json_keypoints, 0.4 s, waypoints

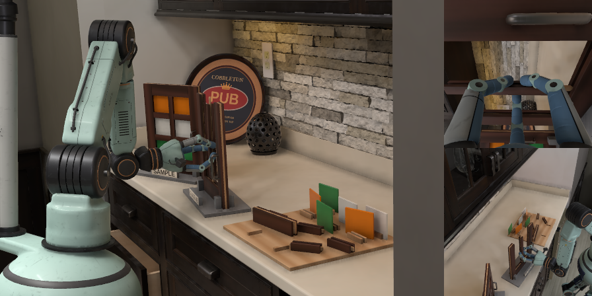R 476 40 154, 86 -51 2, 27 42 -86, 20, tips 0 -18 145, 14 5 144, -20 9 147. Base. Camera -1045 -1320 615, 74 64 -22, 65 -76 -5
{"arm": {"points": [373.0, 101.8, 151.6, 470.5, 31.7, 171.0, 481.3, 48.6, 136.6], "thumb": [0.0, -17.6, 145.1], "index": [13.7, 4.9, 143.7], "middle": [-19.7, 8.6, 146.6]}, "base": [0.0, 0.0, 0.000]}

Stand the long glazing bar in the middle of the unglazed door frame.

{"arm": {"points": [372.3, 100.9, 153.6, 465.1, 23.4, 188.0, 485.4, 55.2, 123.3], "thumb": [0.0, -36.6, 146.0], "index": [32.3, 18.3, 146.2], "middle": [-31.8, 18.3, 146.3]}, "base": [0.0, 0.8, 0.000]}
